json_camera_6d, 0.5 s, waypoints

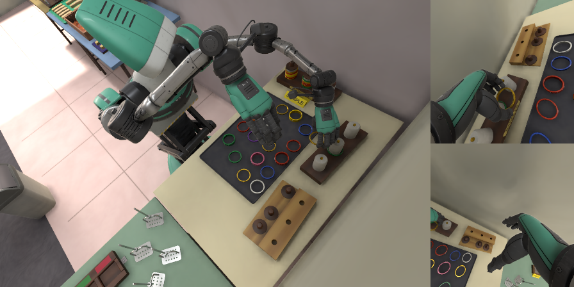R 111 -56 612, 20 49 85, 60 62 -50, 96, tips 15 -12 123, 21 106 124, 4 106 125, -13 107 122, -28 104 102. L 383 -23 926, 18 50 85, -9 -85 52, 54, tips 15 -10 124, 21 -80 126, 4 -79 125, -12 -74 121, -27 -75 109. Base. Camera 985, -20 -49 -85
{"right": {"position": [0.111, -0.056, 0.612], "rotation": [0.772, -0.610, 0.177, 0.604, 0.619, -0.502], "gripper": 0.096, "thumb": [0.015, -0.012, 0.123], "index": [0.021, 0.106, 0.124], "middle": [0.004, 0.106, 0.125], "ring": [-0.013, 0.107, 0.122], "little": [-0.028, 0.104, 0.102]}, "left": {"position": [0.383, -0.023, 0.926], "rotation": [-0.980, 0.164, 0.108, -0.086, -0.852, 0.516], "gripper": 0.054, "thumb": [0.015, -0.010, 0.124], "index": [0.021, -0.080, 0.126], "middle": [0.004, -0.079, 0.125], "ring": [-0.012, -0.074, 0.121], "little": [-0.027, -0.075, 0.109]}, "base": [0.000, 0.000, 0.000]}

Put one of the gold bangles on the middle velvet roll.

{"right": {"position": [0.111, -0.055, 0.612], "rotation": [0.773, -0.610, 0.176, 0.604, 0.620, -0.501], "gripper": 0.096, "thumb": [0.015, -0.012, 0.123], "index": [0.021, 0.106, 0.124], "middle": [0.004, 0.106, 0.125], "ring": [-0.013, 0.107, 0.122], "little": [-0.028, 0.104, 0.102]}, "left": {"position": [0.462, -0.023, 0.912], "rotation": [-0.970, 0.231, 0.075, -0.159, -0.836, 0.525], "gripper": 0.039, "thumb": [0.015, -0.013, 0.124], "index": [0.021, -0.079, 0.126], "middle": [0.004, -0.078, 0.125], "ring": [-0.012, -0.073, 0.121], "little": [-0.027, -0.076, 0.109]}, "base": [0.000, 0.000, 0.000]}
